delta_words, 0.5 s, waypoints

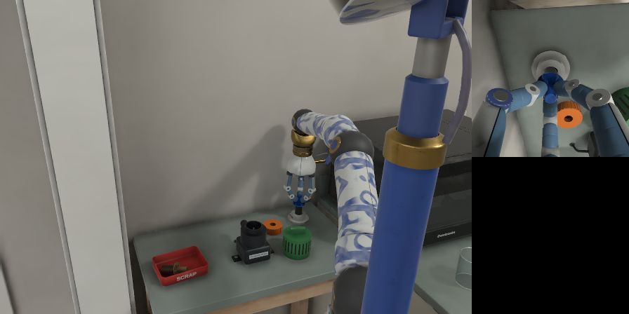R 203 679 1211, 0 100 0, -22 0 -98, 10, tips 0 -13 147, 11 6 147, -11 6 147. Base. Camera 1622, 0 41 91, 100 0 0

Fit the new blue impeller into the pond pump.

R left 43 up 49 near 55 close 10t500514493i482489489m515492489 B500500500
